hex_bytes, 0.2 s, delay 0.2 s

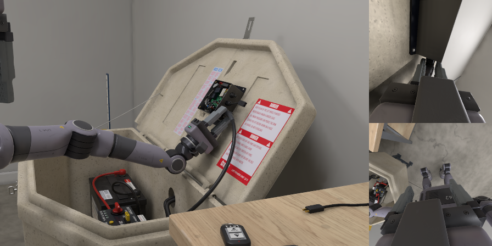R -244 75 442, 0 100 0, -40 0 -92, 94. L 124 242 1180, 73 -62 29, -58 -79 -22, 26. Camera 1211, 0 22 98, 100 -1 0

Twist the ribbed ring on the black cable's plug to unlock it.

8007FF80080080080000081380C7FB9CC8047FFBD3
